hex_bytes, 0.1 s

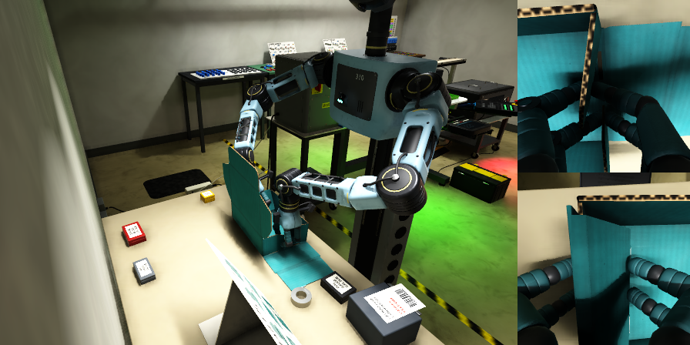R -1 671 1016, 27 96 4, 43 -8 -90, 44, tips 19 -30 114, 19 30 114, -19 32 116, -19 -30 114. L 85 665 808, 0 100 0, 39 0 -92, 0, tips 18 -7 123, 19 -20 124, -19 -7 121, -19 7 121. Base. Camera 689, 0 46 89, 100 1 0

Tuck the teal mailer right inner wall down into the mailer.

80780381180981A80A9AE800800800800800800800800800800800800800800800800800800FFF800800800800800800800800800800800800800800800
